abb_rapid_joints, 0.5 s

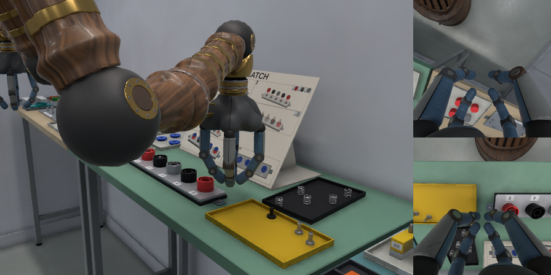R joints 75 29 -99 112 29 -104 -12, 530 -222 72, 1 1 -100, 71 71 1, 19, tips 0 -19 179, 19 1 179, 0 19 179, -19 0 179. L joints -5 29 88 114 -31 -112 -111, 286 659 124, 0 -1 -100, -96 26 0, 47, tips 0 33 179, 33 0 179, 0 -34 179, -34 0 179. Torso joints 551. Base. Camera 11 -828 371, 58 77 -26, 80 -60 1
T_ROB_R: MoveAbsJ [75.2,28.5,-98.9,112.1,29.3,-104.5,-11.6], vmax, fine, tool0;
T_ROB_R: g_MoveTo 18.7;
T_ROB_R: Set_thumb [0.0,-19.0,178.7];
T_ROB_R: Set_index [19.0,0.5,179.0];
T_ROB_R: Set_middle [-0.3,19.3,179.1];
T_ROB_R: Set_ring [-19.2,-0.5,178.7];
T_ROB_L: MoveAbsJ [-5.0,28.8,88.1,114.0,-31.1,-112.1,-110.8], vmax, fine, tool0;
T_ROB_L: g_MoveTo 47.3;
T_ROB_L: Set_thumb [0.0,33.3,178.5];
T_ROB_L: Set_index [33.2,-0.1,178.7];
T_ROB_L: Set_middle [0.2,-33.6,179.0];
T_ROB_L: Set_ring [-33.6,0.5,178.9];
Set_torso [550.7];
Set_base [0.0,0.0,0.0];

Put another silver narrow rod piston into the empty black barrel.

T_ROB_R: MoveAbsJ [84.5,34.3,-98.2,109.6,34.7,-101.2,-21.5], vmax, fine, tool0;
T_ROB_R: g_MoveTo 18.6;
T_ROB_R: Set_thumb [0.0,-19.5,178.4];
T_ROB_R: Set_index [18.8,0.5,179.1];
T_ROB_R: Set_middle [-0.3,20.0,178.7];
T_ROB_R: Set_ring [-19.5,-0.5,178.4];
T_ROB_L: MoveAbsJ [-5.1,28.7,88.2,114.1,-31.1,-112.0,-110.8], vmax, fine, tool0;
T_ROB_L: g_MoveTo 47.4;
T_ROB_L: Set_thumb [0.0,32.8,178.5];
T_ROB_L: Set_index [32.9,-0.1,178.6];
T_ROB_L: Set_middle [0.2,-33.1,178.9];
T_ROB_L: Set_ring [-33.7,0.4,178.9];
Set_base [0.0,-0.1,0.0];
